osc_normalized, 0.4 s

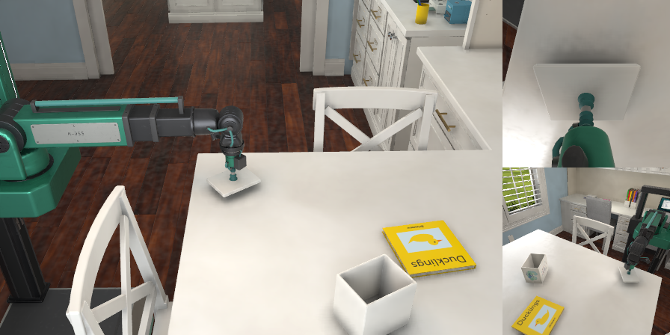R 655 -8 32, 0 0 -100, 66 75 0, 0. Camera 729 -1252 911, -1 83 -56, 100 0 -2

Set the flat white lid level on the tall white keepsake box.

[0.163, -0.249, 0.199, 0.002, -0.001, -0.014, 1.00]
